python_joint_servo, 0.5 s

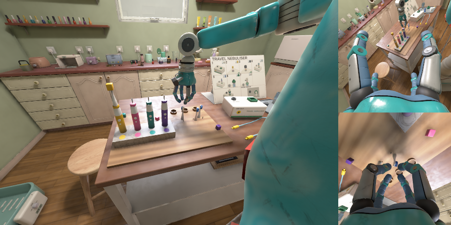R joints 32 80 -47 105 79 -75 67, 385 -455 119, 0 0 -100, 81 -59 0, 24, tips 0 -19 124, 19 0 123, 0 19 123, -19 0 123. L joints 34 50 -1 121 -73 75 -89, 398 173 420, 14 -91 -40, -86 -31 40, 126, tips 0 73 123, 73 0 123, 0 -73 123, -73 0 123. Torso joints 534. Base. Head -49 33. Camera 135 -67 348, 55 -63 -55, -75 -66 0
right.servo_j([0.551, 1.399, -0.823, 1.835, 1.386, -1.309, 1.172])
right.gripper.move(0.024)
right.move_thumb(0.000, -0.019, 0.124)
right.move_index(0.019, 0.000, 0.123)
right.move_middle(0.000, 0.019, 0.123)
right.move_ring(-0.019, 0.000, 0.123)
left.servo_j([0.586, 0.867, -0.025, 2.106, -1.268, 1.302, -1.555])
left.gripper.move(0.126)
left.move_thumb(0.000, 0.073, 0.123)
left.move_index(0.073, 0.000, 0.123)
left.move_middle(0.000, -0.073, 0.123)
left.move_ring(-0.073, 0.000, 0.123)
torso.move(0.534)
base.move(0.000, 0.000, 0.000)
head.move(-0.854, 0.577)

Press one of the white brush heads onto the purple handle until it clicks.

right.servo_j([0.535, 1.396, -0.794, 1.838, 1.384, -1.326, 1.543])
right.move_thumb(0.000, -0.019, 0.123)
right.move_middle(0.000, 0.018, 0.124)
right.move_ring(-0.018, 0.000, 0.124)
head.move(-0.851, 0.576)
